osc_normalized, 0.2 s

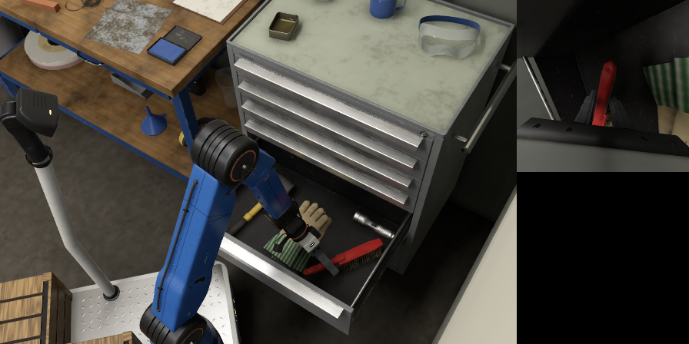R 761 85 414, 48 -46 -75, -23 76 -61, 31. Camera 548 -637 2080, 2 57 -82, 98 -17 -9

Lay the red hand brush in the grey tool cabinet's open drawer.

[0.000, 0.000, 0.000, 0.000, 0.000, 0.000, 0.28]
